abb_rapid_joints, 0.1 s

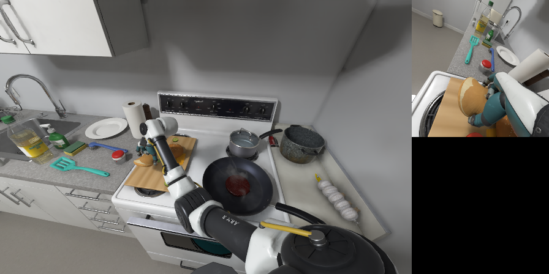R joints 46 -7 76 19 -90 -18, 627 -90 110, -8 16 -98, 86 51 2, 48, tips 15 3 124, 15 88 122, 6 44 73, -10 41 65, -22 39 58. Torso joints 417. Base. Head -33 37. Camera 69 -49 619, 67 -43 -61, -54 -84 0
MoveAbsJ [46.2,-6.8,75.7,19.0,-90.3,-18.4], vmax, fine, tool0;
g_MoveTo 47.5;
Set_thumb [15.0,3.0,124.5];
Set_index [15.2,87.6,122.2];
Set_middle [6.2,43.5,72.7];
Set_ring [-9.8,40.7,65.1];
Set_little [-21.6,39.4,58.3];
Set_torso [417.3];
Set_base [0.0,0.0,0.0];
Set_head [-33.0,37.0];

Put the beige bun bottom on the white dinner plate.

MoveAbsJ [45.8,-1.8,79.3,23.5,-92.7,-14.5], vmax, fine, tool0;
g_MoveTo 46.2;
Set_thumb [14.7,3.7,124.5];
Set_index [15.2,86.5,122.2];
Set_middle [6.2,43.6,72.4];
Set_ring [-9.8,40.7,65.2];
Set_little [-21.4,39.4,58.3];
